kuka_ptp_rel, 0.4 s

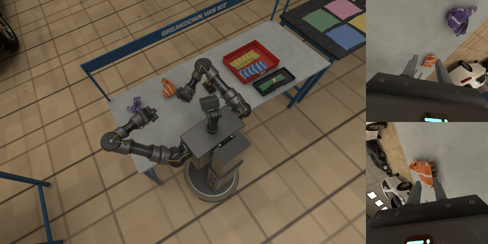R joints 118 -3 -127 119 -71 -37 124, 579 -76 92, 79 -2 -62, -62 1 -79, 30. L joints 135 45 -114 139 -56 -5 100, 474 201 199, 50 -29 -82, 87 17 47, 45. Torso joints 603. Base. Camera -284 329 1407, 41 -19 -89, -57 -82 -9

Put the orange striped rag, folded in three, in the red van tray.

R: PTP_REL {A1 -4.99, A2 0.61, A3 -2.55, A4 -5.62, A5 3.33, A6 -5.62, A7 -5.42}
